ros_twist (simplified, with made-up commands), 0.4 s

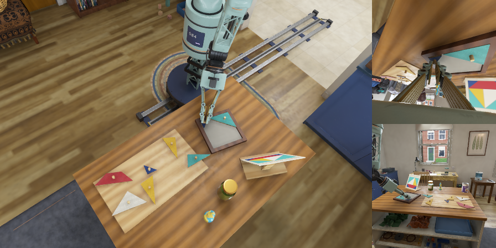R 641 356 55, 64 27 -72, -39 92 0, 9. Base. Camera 1285 527 1099, -46 -20 -86, -52 85 9

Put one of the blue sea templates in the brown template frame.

twist: {linear: {x: 0.000, y: -0.004, z: -0.007}, angular: {x: 0.00, y: 0.00, z: 0.00}}
gripper: {position: 0.007}
cmd_vel: {linear: {x: 0.000, y: 0.000}, angular: {z: 0.000}}
